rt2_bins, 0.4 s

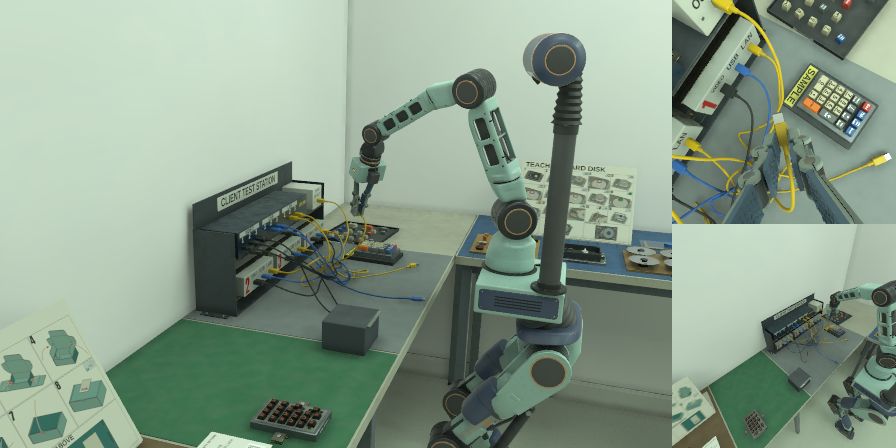R 526 -176 998, 26 -26 -93, -69 -72 1, 13. Base. Camera -86 1823 1536, 31 -91 -27, -94 -33 2

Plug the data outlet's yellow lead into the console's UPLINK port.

0 183 140 135 128 126 223 255 128 128 128
